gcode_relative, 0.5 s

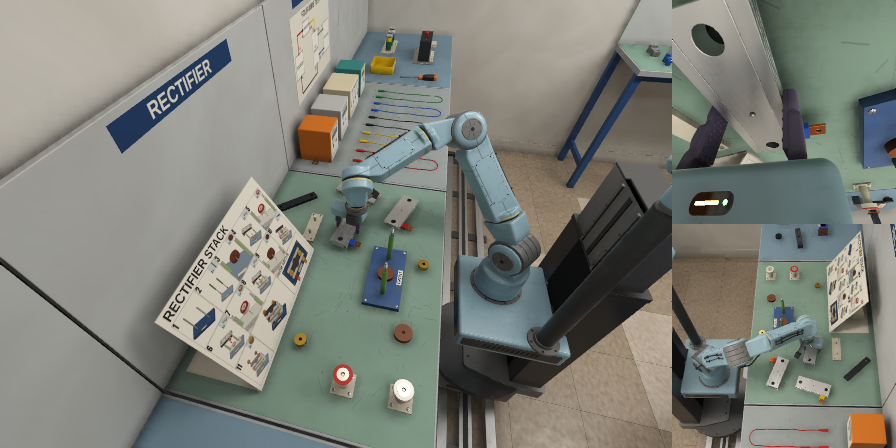R 544 41 905, -1 0 -100, -98 22 1, 55. Base. Camera 416 747 1684, 18 -66 -73, -97 -24 -3

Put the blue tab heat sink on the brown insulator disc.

G91 G1 X-20.3 Y19.6 Z102.7 A0.2 B-0.1 C5.0 S45.8
